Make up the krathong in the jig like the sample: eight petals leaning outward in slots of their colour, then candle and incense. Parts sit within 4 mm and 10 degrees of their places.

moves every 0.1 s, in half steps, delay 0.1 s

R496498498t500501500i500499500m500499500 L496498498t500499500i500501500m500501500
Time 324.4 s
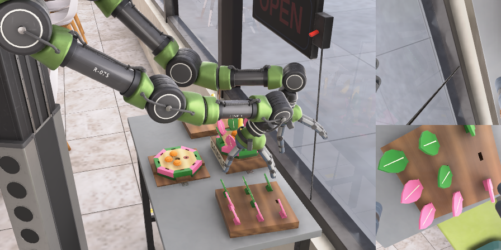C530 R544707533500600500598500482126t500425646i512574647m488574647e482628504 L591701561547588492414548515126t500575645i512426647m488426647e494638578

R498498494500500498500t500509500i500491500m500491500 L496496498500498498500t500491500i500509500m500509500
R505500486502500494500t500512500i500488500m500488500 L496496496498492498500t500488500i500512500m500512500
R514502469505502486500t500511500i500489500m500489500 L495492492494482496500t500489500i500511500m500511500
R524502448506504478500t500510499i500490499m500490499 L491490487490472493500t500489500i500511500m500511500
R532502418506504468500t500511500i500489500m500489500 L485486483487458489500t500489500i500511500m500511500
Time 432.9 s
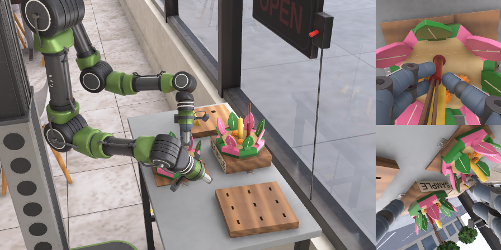C530 R501708537508562578419458541079t500452646i512547647m488547647e405671539 L494724600497600508505508400009t500513645i512488646m488486647e411668635

Lt500506500i500494500m500495500
hold
L498496500
L498486500
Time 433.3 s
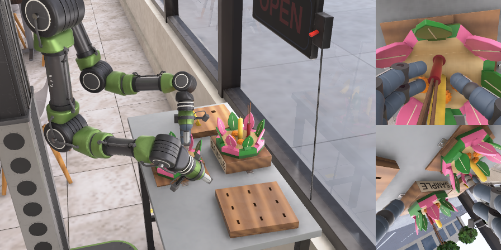C530 R501708537508562578419458541079t500452646i512547647m488547647e405671539 L494724599497600508505508400026t500522645i512479646m488479647e411668635

L498468500
L498442502
L498414502
L498386502
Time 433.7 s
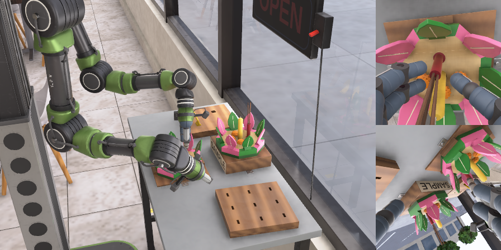C530 R501708537508562578419458541079t500452646i512547647m488547647e405671539 L494720599497600508505508400026t500522645i512479646m488479647e411668635

L498372502
L493376508
L487394519
L473422544
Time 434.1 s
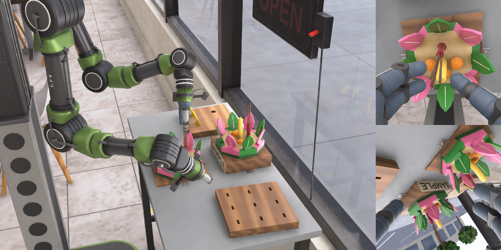C530 R501708537508562578419458541079t500452646i512547647m488547647e405671539 L494700600497600508505508400026t500522645i512479646m488479647e414667635

L457448573t500506500i500494500m500494500
L440472606t500515500i500485500m500485500
L427486627498498498500t500522500i500478500m500478500
L420496639495492490500t500521500i500478500m500478500
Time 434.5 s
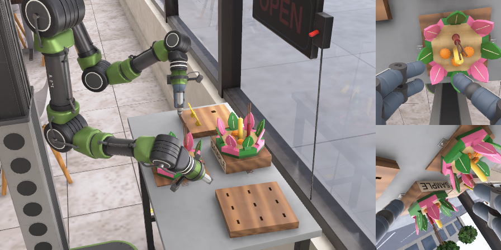C530 R501708537508562578419458541079t500452646i512547647m488547647e405671539 L488689610497600508505508400036t500527645i512474646m488474647e411668638

L420500635493488483500
L429502619495486482500
L441504596499488484500t500503500i500497500
L459504567501492490500
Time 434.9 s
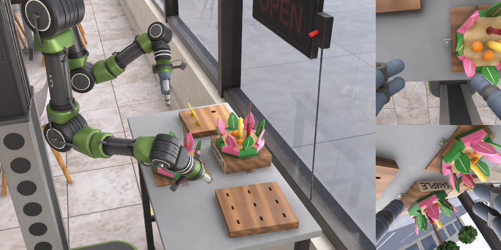C530 R501708537508562578419458541079t500452646i512547647m488547647e405671539 L475689633505600504511503401077t500547645i512453646m488453647e394671642

L473504542500496494500
L486502521
hold
hold
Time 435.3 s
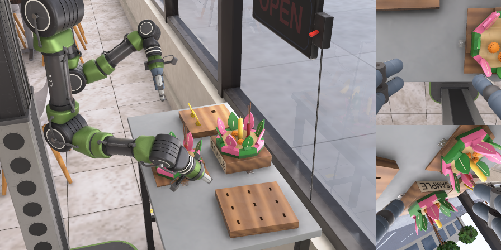C530 R501708537508562578419458541079t500452646i512547647m488547647e405671539 L470689642510599503515502401079t500548646i512452646m488452647e386671641

hold
hold
hold
hold
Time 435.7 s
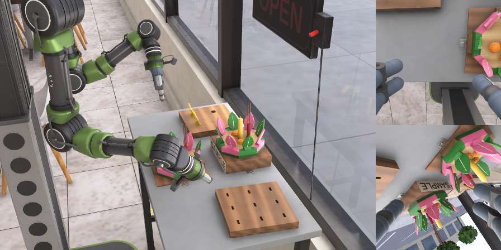C530 R501708537508562578419458541079t500452646i512547647m488547647e405671539 L470689643510599504515502401079t500548646i512452646m488452647e386671641

hold
hold
hold
hold
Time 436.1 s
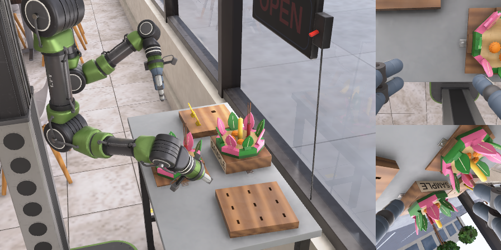C530 R501708537508562578419458541079t500452646i512547647m488547647e405671539 L470689642509599504515502401079t500548646i512452646m488452647e386671641

done
